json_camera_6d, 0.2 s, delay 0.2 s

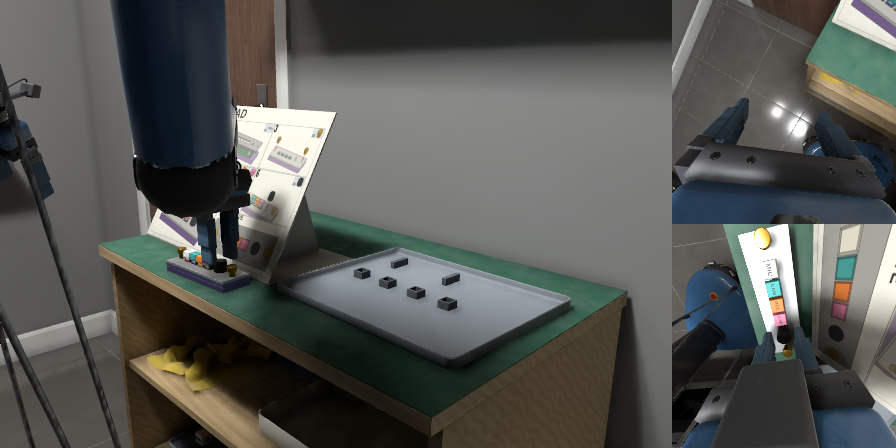R -185 47 921, 0 97 26, 68 -19 71, 30. L -543 -74 1008, 0 73 68, 87 33 -36, 94. Camera 329, 0 -97 -25
{"right": {"position": [-0.185, 0.047, 0.921], "rotation": [-0.732, -0.171, 0.659, 0.681, -0.191, 0.707], "gripper": 0.030}, "left": {"position": [-0.543, -0.074, 1.008], "rotation": [0.491, -0.591, 0.640, 0.871, 0.333, -0.361], "gripper": 0.094}}

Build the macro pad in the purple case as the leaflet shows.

{"right": {"position": [-0.191, -0.003, 0.898], "rotation": [-0.744, -0.354, 0.566, 0.667, -0.344, 0.661], "gripper": 0.070}, "left": {"position": [-0.543, -0.074, 1.008], "rotation": [0.491, -0.591, 0.640, 0.871, 0.333, -0.361], "gripper": 0.094}}
